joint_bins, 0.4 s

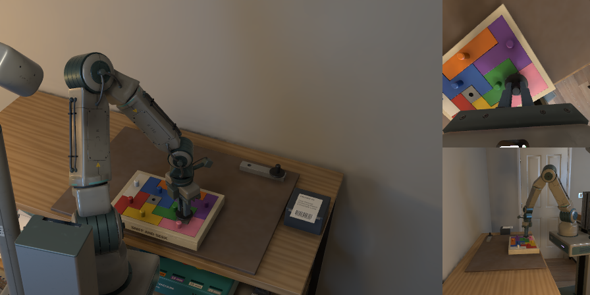R joints -29 32 -61 138 57 33 -38, 379 -141 93, 7 -5 -100, -62 -78 -1, 16. Torso joints 539. Base. Camera -980 -472 1363, 79 14 -59, 21 -98 6

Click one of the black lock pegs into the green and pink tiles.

133 130 134 128 134 125 123 20 128 128 128 128
